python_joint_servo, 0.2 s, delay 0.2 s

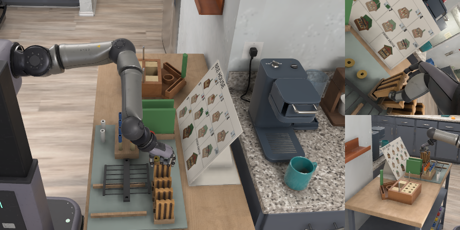R joints 144 76 -124 96 119 -74 -102, -169 -589 948, 0 0 -100, 9 -100 0, 33, tips 13 9 105, 12 72 105, 5 37 57, -8 34 51. Torso joints 800. Base. Camera -1024 -564 1897, 76 -4 -65, 0 -100 6
arm.servo_j([2.509, 1.324, -2.166, 1.682, 2.080, -1.293, -1.782])
arm.gripper.move(0.033)
arm.move_thumb(0.013, 0.009, 0.105)
arm.move_index(0.012, 0.072, 0.105)
arm.move_middle(0.005, 0.037, 0.057)
arm.move_ring(-0.008, 0.034, 0.051)
torso.move(0.800)
base.move(0.000, 0.000, 0.000)

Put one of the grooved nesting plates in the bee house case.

arm.servo_j([2.499, 1.314, -2.181, 1.688, 2.070, -1.311, -1.767])
arm.gripper.move(0.018)
arm.move_thumb(0.014, 0.027, 0.102)
arm.move_index(0.014, 0.054, 0.103)
arm.move_middle(0.005, 0.037, 0.054)
arm.move_ring(-0.008, 0.035, 0.048)
